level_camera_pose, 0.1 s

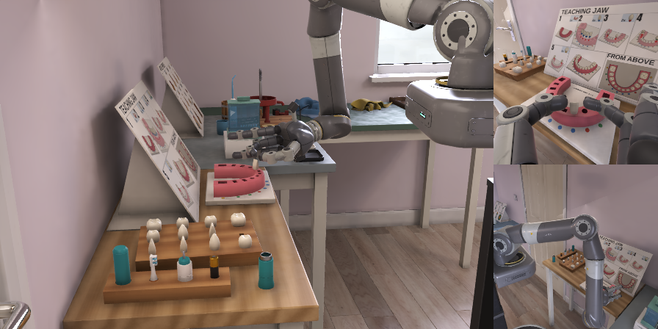R 18 355 1271, -82 20 -54, -55 0 84, 25, tips 0 -25 158, 30 118 163, 0 23 160, -30 123 159. Base. Camera 435, 0 28 96, 100 2 0
R505589568418520446445500584025t500500500i500500500m500500500r500500500 B500500500

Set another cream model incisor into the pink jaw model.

R505584568418524448446500584025t500499500i500507493m500501500r500502498
